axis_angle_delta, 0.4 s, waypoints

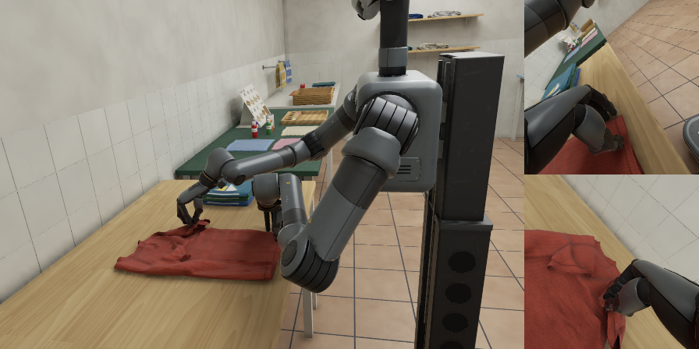R 639 -54 54, 6 3 -100, 93 36 7, 0, tips 14 38 124, 24 49 125, 6 53 125, -13 48 121. L 366 -85 17, 0 0 -100, -15 99 0, 39, tips 16 -18 124, 26 -74 125, 6 -74 125, -15 -74 121. Base. Camera 132 970 586, 23 -92 -33, -97 -22 -7

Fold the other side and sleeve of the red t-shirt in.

right position: 0.0 0.0 0.0; thumb: 0.8 4.0 -2.0; index: -0.2 -2.2 -1.1; middle: 0.0 -1.2 -0.6; ring: 0.0 0.0 0.0
left position: 0.0 0.0 -0.2; rotation: -0.63 0.77 -0.13 0.1; gripper: 3.1; thumb: 0.0 -0.5 0.0; index: 0.0 0.5 0.0; middle: 0.0 0.4 0.0; ring: 0.0 0.3 0.0
base: 0.0 0.0 0.0
